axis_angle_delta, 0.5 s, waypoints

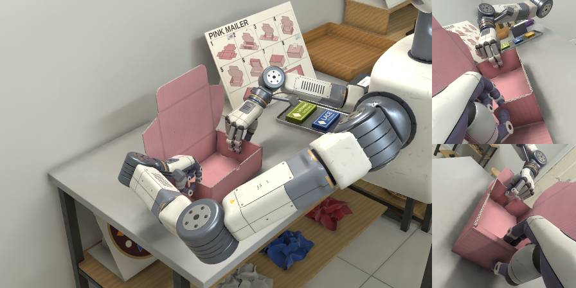R 533 -57 43, 8 25 -97, 9 96 25, 12, tips 16 28 125, 22 54 123, 6 56 123, -11 45 58, -22 42 51. L 519 160 43, -22 -38 -90, -14 93 -35, 0, tips 18 -37 104, 19 -51 109, 6 -45 63, -11 -43 56, -22 -42 51. Base. Camera -240 1121 967, 49 -68 -54, -81 -59 0

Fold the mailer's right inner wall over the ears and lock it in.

right position: 0.1 -0.3 -1.0; rotation: -0.94 0.33 -0.07 13.1; gripper: 1.3; thumb: -0.1 0.7 0.0; index: 0.2 0.9 0.2; middle: 0.0 0.6 0.2; ring: 0.1 -0.5 0.8; little: 0.1 -0.3 0.8
left position: 0.1 -0.1 -0.3; rotation: -0.41 0.69 0.60 0.3; thumb: 0.4 -1.8 -1.1; index: 0.5 2.1 -1.8; middle: 0.0 0.0 0.0; ring: 0.0 0.0 0.0; little: 0.0 0.0 -0.1
base: 0.0 0.0 0.0
